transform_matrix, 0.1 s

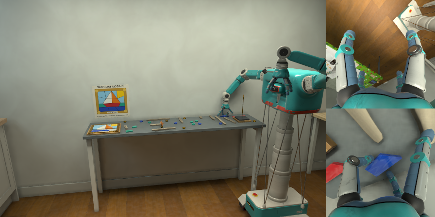R 241 -643 19, -1 -1 -100, 23 -97 1, 45, tips 0 -29 123, 93 0 111, 0 29 123, -96 0 109. L 389 429 485, 0 0 -100, 0 -100 0, 126, tips 0 73 123, 73 0 123, 0 -73 123, -73 0 123. Base. Camera 1210 1606 738, -13 -96 -26, -99 14 -2
right matrix: 0.973 0.230 -0.007 0.241 0.230 -0.973 -0.010 -0.643 -0.009 0.008 -1.000 0.019; gripper: 0.045; thumb: 0.000 -0.029 0.123; index: 0.093 0.000 0.111; middle: 0.000 0.029 0.123; ring: -0.096 0.000 0.109
left matrix: 1.000 0.000 -0.001 0.389 0.000 -1.000 -0.001 0.429 -0.001 0.001 -1.000 0.485; gripper: 0.126; thumb: 0.000 0.073 0.123; index: 0.073 0.000 0.123; middle: 0.000 -0.073 0.123; ring: -0.073 0.000 0.123
base: 0.000 0.000 0.000

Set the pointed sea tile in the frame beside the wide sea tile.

right matrix: 0.973 0.230 -0.006 0.241 0.230 -0.973 -0.010 -0.643 -0.009 0.009 -1.000 0.019; gripper: 0.043; thumb: 0.000 -0.026 0.123; index: 0.097 0.000 0.108; middle: 0.000 0.027 0.123; ring: -0.097 0.000 0.108
